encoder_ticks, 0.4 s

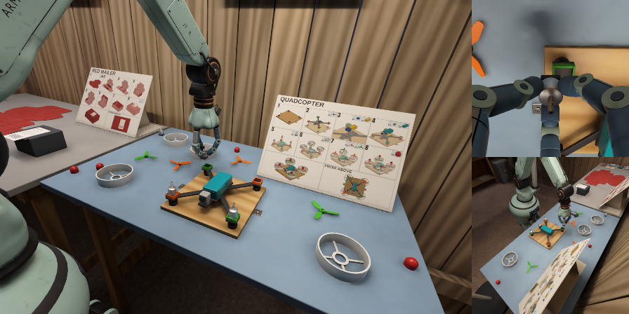R joints 10 24 104 2 42 109, 459 -80 94, 1 0 -100, -50 -87 0, 16, tips 0 -16 146, 14 8 146, -14 8 146. Torso joints 218. Base. Camera -109 -419 406, 83 33 -45, 40 -92 7
2156,2315,3230,2076,2530,3287,16,0,-16,146,14,8,146,-14,8,146,218,0,0,2048

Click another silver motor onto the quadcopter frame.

2180,2325,3234,2082,2518,3262,1,0,-4,140,-2,-1,137,1,0,137,218,0,0,2048
